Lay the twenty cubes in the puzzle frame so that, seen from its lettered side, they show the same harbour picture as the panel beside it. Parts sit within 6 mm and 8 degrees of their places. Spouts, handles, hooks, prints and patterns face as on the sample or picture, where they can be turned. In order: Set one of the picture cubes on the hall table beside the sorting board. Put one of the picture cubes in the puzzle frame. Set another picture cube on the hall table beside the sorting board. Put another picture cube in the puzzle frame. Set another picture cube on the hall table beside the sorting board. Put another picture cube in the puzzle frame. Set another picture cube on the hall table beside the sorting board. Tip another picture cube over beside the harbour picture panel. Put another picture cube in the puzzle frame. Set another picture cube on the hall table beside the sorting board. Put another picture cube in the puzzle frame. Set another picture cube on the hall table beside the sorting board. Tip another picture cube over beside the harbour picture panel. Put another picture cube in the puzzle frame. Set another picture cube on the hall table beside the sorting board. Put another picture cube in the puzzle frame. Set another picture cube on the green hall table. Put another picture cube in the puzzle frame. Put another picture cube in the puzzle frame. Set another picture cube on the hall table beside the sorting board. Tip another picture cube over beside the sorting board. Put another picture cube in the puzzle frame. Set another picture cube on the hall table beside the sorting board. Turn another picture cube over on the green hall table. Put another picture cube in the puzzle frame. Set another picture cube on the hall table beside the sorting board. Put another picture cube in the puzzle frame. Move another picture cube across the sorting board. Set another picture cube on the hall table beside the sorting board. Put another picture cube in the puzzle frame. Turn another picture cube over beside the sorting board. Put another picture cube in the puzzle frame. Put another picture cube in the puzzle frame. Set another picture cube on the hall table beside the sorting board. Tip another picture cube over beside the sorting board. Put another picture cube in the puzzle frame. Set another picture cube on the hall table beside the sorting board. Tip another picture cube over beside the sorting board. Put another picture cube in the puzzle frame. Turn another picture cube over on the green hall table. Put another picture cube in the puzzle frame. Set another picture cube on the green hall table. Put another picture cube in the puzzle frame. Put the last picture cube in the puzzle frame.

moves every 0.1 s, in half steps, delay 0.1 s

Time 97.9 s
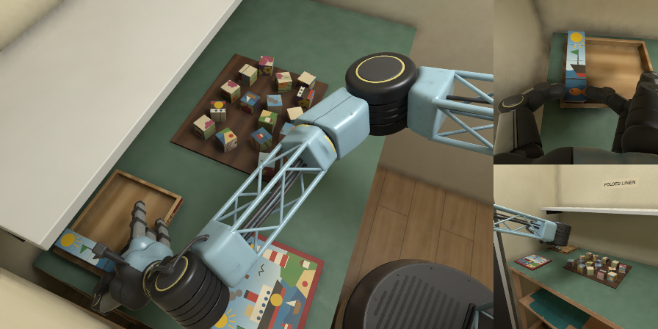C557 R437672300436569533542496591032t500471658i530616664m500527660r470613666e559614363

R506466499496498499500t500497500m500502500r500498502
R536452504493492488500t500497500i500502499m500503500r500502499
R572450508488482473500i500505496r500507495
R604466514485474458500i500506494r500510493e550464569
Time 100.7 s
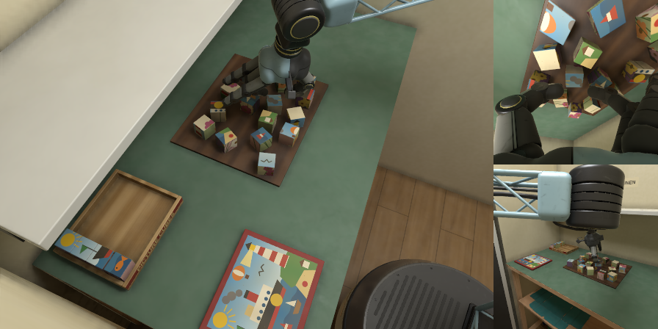C557 R518663410494598520400496492039t500467658i530625657m500530660r470623659e635576412

R497512497500500500500
hold
hold
hold
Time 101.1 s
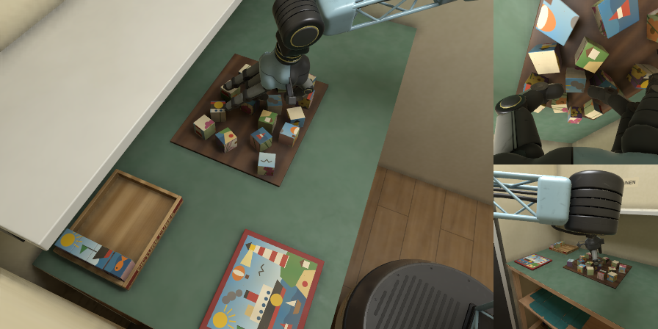C557 R518668410494598520400496492039t500467658i530625657m500530660r470623659e635579412

hold
hold
R499508498
R497516495
R499522496
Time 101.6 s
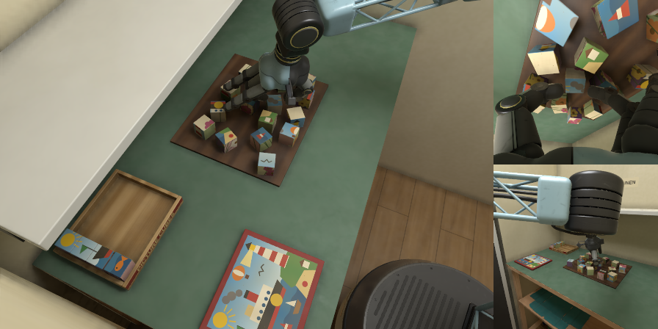C557 R518669409494598520400496492039t500467658i530625657m500530660r470623659e635579412

R500520498t500502500m500498500r500502498
R502514500t500505500m500495500
R500508500t500505500
Rt500504500m500495500
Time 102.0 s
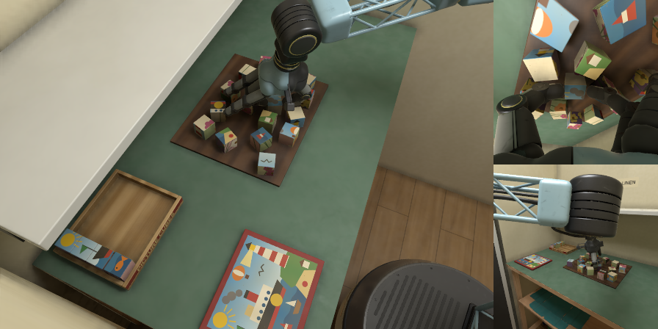C557 R518672409494598520400496492034t500470658i530625657m500528660r470622659e634581412

Rt500499500m500499500r500502498
Rt500500499i500495504m500497499r500499500
Ri500493506r500498502
Rt500502499i500493506m500497499r500497502
Ri500493505r500499501
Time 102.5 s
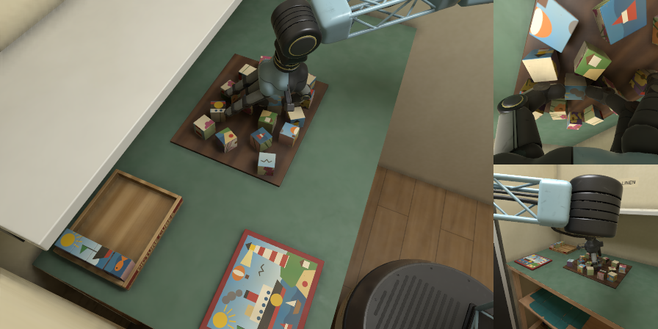C557 R518673409494598520400496492032t500471657i530621660m500526660r470619662e634581412

Ri500492506
Rr500501499
R500498500
R500496500
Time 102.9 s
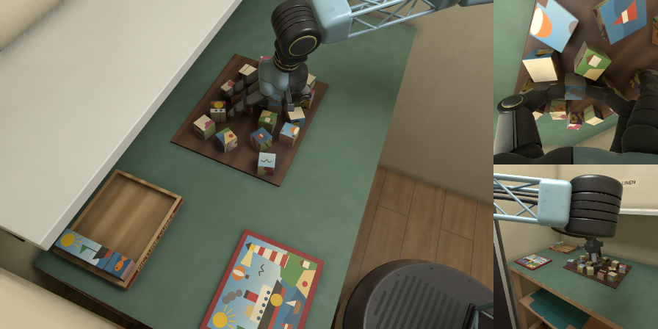C557 R518673409494598520400496492032t500471657i530613666m500526660r470617664e634581412

R500494500i500499501r500498501e500502500
R500486500m500497499r500497502e502498500
R500472500e504492501
R501446496r500496503e501470502
